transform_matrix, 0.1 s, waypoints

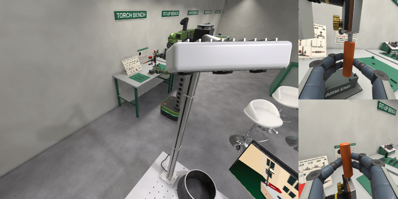R 551 18 1195, 87 -49 3, -49 -87 6, 17, tips 0 -21 144, 12 13 145, -12 13 145. L 537 5 936, 90 -43 2, -43 -90 6, 17, tips 0 17 144, 12 -17 146, -12 -17 146. Base. Camera -918 1910 1866, 52 -62 -59, -76 -65 1
right matrix: 0.006 -0.493 0.870 0.551 0.067 -0.868 -0.492 0.018 0.998 0.062 0.028 1.195; gripper: 0.017; thumb: 0.000 -0.021 0.144; index: 0.012 0.013 0.145; middle: -0.012 0.013 0.145
left matrix: 0.008 -0.432 0.902 0.537 0.067 -0.900 -0.431 0.005 0.998 0.064 0.022 0.936; gripper: 0.017; thumb: 0.000 0.017 0.144; index: 0.012 -0.017 0.146; middle: -0.012 -0.017 0.146
base: 0.000 0.000 0.000

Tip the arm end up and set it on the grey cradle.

right matrix: -0.036 -0.460 0.887 0.546 -0.258 -0.853 -0.453 -0.023 0.965 -0.246 -0.088 1.192; gripper: 0.002; thumb: 0.000 0.011 0.128; index: 0.012 -0.008 0.135; middle: -0.012 -0.008 0.136
left matrix: -0.034 -0.399 0.916 0.541 -0.251 -0.884 -0.394 0.048 0.967 -0.244 -0.070 0.939; gripper: 0.002; thumb: 0.000 -0.011 0.128; index: 0.012 0.006 0.135; middle: -0.012 0.007 0.135
base: -0.001 0.000 0.000
